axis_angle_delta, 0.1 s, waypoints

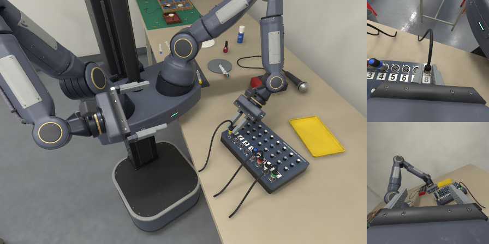R 361 -104 375, 14 99 -7, 90 -16 -41, 110. L 356 211 87, -4 -70 -72, -100 5 0, 21. Base. Camera 760 -275 768, -58 37 -73, 56 83 -2

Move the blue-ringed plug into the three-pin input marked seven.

right position: 0.0 0.0 0.0; rotation: 0.16 -0.99 -0.05 0.1
left position: 0.1 0.8 0.9; rotation: 0.86 0.18 -0.47 0.4
base: 0.0 0.1 0.0
